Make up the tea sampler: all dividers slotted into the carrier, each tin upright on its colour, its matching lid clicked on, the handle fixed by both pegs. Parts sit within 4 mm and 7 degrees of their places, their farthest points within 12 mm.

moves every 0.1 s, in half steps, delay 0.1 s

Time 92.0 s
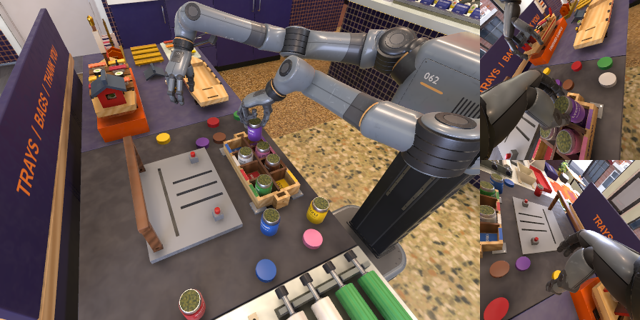C547 R455608428500600500464500407068t517504624i527589625m506589624r487540567e547575455 L515621409500600499594499465037t517481624i526427625m506428625r486457557e586567323

L502500500499500504500
L504504499496500509500
L503520497
L502538498498500502500
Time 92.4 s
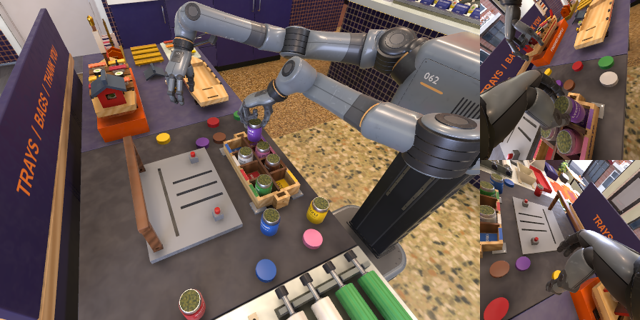C547 R455608428500600500464500407068t517504624i527589625m506589624r487540567e547575455 L515623409496600498594503465037t517481624i526427625m506428625r486457557e586567323

L502548500
L500548500
L500538500
L502524500
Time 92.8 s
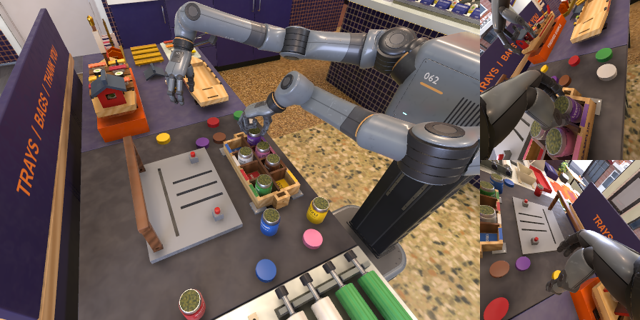C547 R455608428500600500464500407068t517504624i527589625m506589624r487540567e547575455 L515634409496600497594503465037t517481624i526427625m506428625r486457557e587573324

L502510500
L500502500
hold
Lm500515494
Lt502479496i499511498m500512496
L500500500t501493499i500504499m500504499
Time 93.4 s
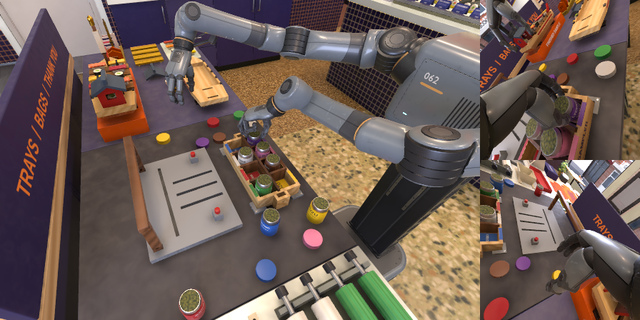C547 R455608428500600500464500407068t517504624i527589625m506589624r487540567e547575455 L515635409496600497593503465037t517481624i526427625m506428625r486457557e587574324

L500504500t500501500i500499500m500499500
Lt500501500i500499500m500498500
L502500500t500502500i500498500m500498500
L502482500t500502500i500498500m500497500e499484496
L503462495t500505500i501494500m500493500r500501501
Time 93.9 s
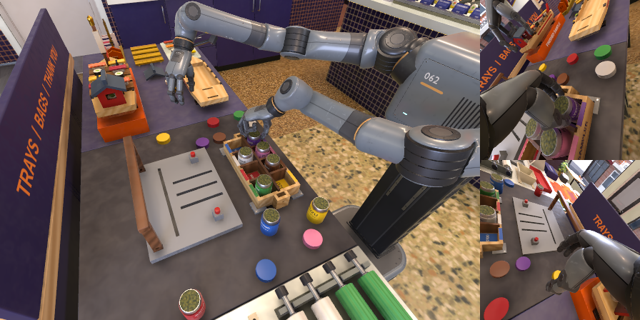C547 R455608428500600500464500407068t517504624i527589625m506589624r487540567e547575455 L515633409496600497593503465043t516484624i526424625m506425625r486457557e587572324

L515452474t500509500i501490500m500489500r500501505
L532456450500502500500t501511500i501487500m500487500
L545468425500510500500i501491500r500501505
L554482410500518498500t500504500r500501505e527482390
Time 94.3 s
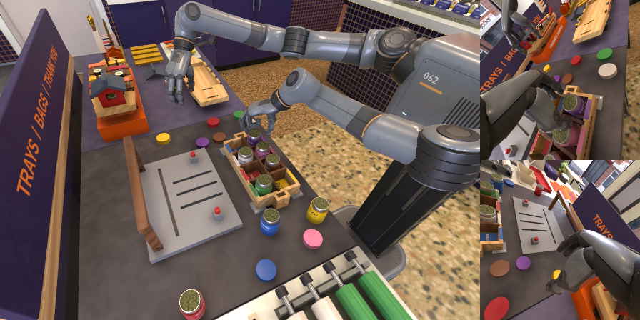C547 R455608428500600500464500407068t517504624i527589625m506589624r487540567e547575455 L520625402496600498593503463063t517493624i527413625m506414625r487458561e588568310

L557490405501522496500t500501500e538482387
L557496405501522496500r500501503e548488391
Re500502500 L559500405499520496500r500501502e556490400
L559502405499518496500e563490406
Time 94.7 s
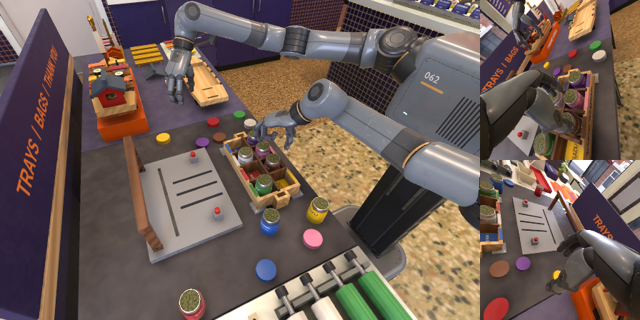C547 R455608428500600500464500407068t517504624i527589625m506589624r487540567e547575455 L532623381497600499586502449068t517496624i527411625m506411625r487459566e598565286

L559502405499516496500e571486413
L559504405501518496500e580484417
L559508405501520496500e584482428
L557508405499520496500
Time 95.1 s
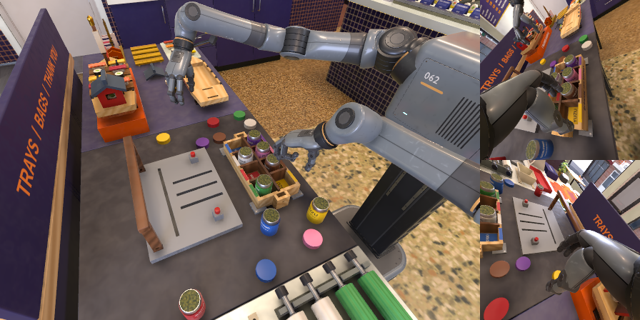C547 R455608428500600500464500407068t517504624i527589625m506589624r487540567e547575455 L545623361498600500579501438068t517496624i527411625m506411625r487460567e616562268

L554514410499518496500
L550520419499516496500
L536526443
L521528465
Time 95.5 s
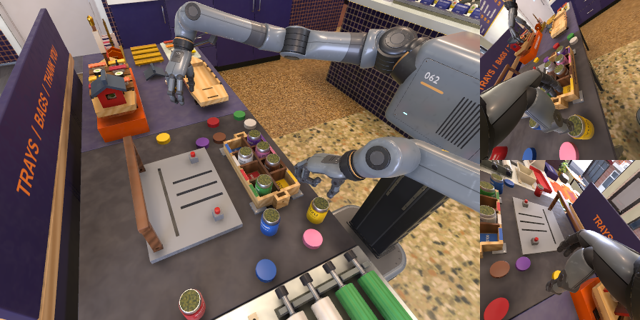C547 R455608428500600500464500407068t517504624i527589625m506589624r487540567e547575455 L556627343500600500570500429068t517496624i527411625m506411625r487460567e632560259

L510522481
L506512490
hold
hold
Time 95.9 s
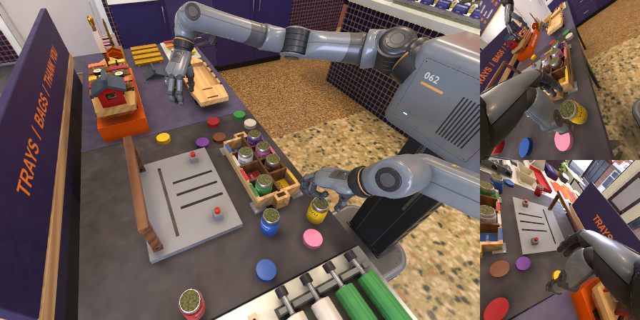C547 R455608428500600500464500407068t517504624i527589625m506589624r487540567e547575455 L558631339500600500570500429068t517496624i527411625m506411625r487460567e635561258

hold
hold
hold
L500514500500502500500t500495500i500503500m500505500
L498528500
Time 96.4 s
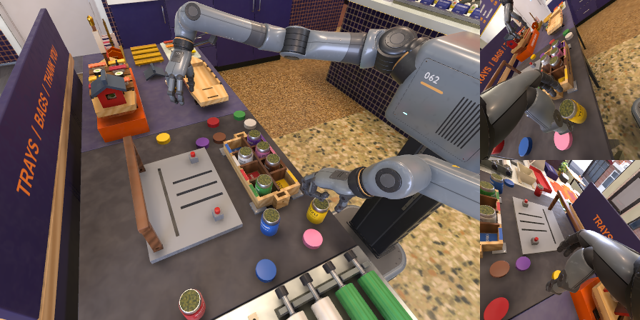C547 R455608428500600500464500407068t517504624i527589625m506589624r487540567e547575455 L558632339500600500570499428067t517495624i527411625m506411625r487460567e634561258

L498532500
L500528500t500496500i500503500m500505500
L500518500t500496500i500503500m500506500
Lt500496500
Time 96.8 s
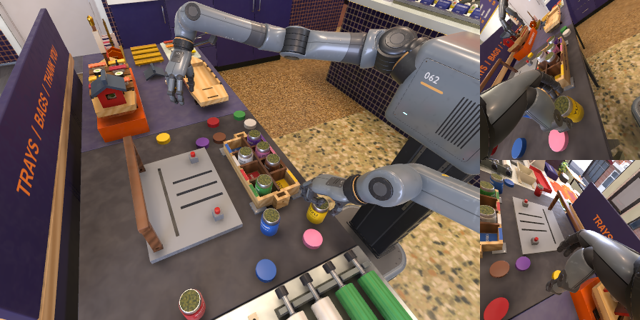C547 R455608428500600500464500407068t517504624i527589625m506589624r487540567e547575455 L558638339501600500570499428054t517489624i527416625m506419625r487460567e633565258

Lt500496500i500503500m500506500
Lt500496500i500503500m500506500
Lt500496500i500504500m500506500
Lt500496500i500504500m500506500
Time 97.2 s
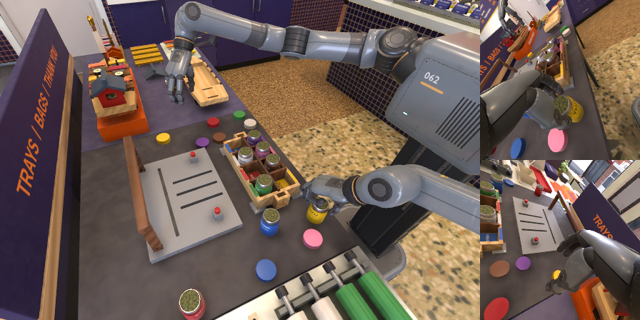C547 R455608428500600500464500407068t517504624i527589625m506589624r487540567e547575455 L558638339500600500570499428047t517485624i527419625m506425625r487460567e633565258

Lt500501500i500505499m500501499
Li500505500
Li499505500
Li500505500
